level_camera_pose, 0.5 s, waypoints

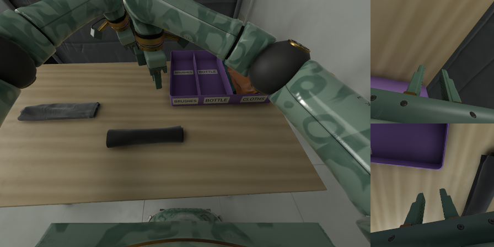R -96 281 352, -8 99 7, 36 9 -93, 30. L -211 284 549, 2 93 38, -37 -34 86, 30. Base. Head 0 57. Camera 401, 0 84 54, 100 0 0
R476570338492599507536509407030 L447571387502593538463466586030 B500500500 E500500

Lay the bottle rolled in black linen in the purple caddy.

L448571387502593537463466586030 B486553549 E499500
